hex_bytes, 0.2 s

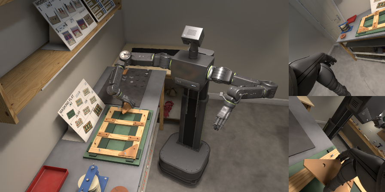R -163 1132 1385, 0 100 0, 100 0 8, 76, tips 13 -7 104, 18 81 105, 3 83 105, -10 76 102, -23 77 91. L 409 959 995, 0 100 0, 73 0 68, 81, tips 13 10 103, 18 -89 104, 3 -90 105, -11 -90 102, -24 -88 86. Base. Camera 1243, -2 60 80, 100 3 0

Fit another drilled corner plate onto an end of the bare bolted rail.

7FB8647FA7FD80378E3F08008008008008008008008008008008008008008008008058017FE800800800000800800800800800800800800800800800800800800800800800800
